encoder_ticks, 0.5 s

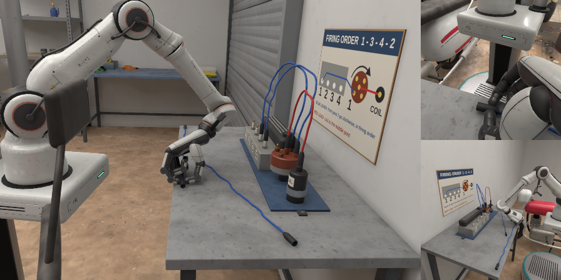R joints -35 44 94 -153 -107 73, 428 158 -3, 9 -51 -85, -99 -16 0, 0, tips 25 50 153, 26 80 156, 9 62 91, -14 58 81, -30 58 73. Torso joints 521. Base. Camera 582 -747 474, -7 94 -33, 99 9 4
1654,2545,3122,311,830,2883,0,25,50,153,26,80,156,9,62,91,-14,58,81,-30,58,73,521,0,0,2048

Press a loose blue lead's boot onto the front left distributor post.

1656,2522,3129,319,818,2890,0,27,68,146,29,63,147,9,64,89,-15,60,80,-30,59,72,521,0,0,2048
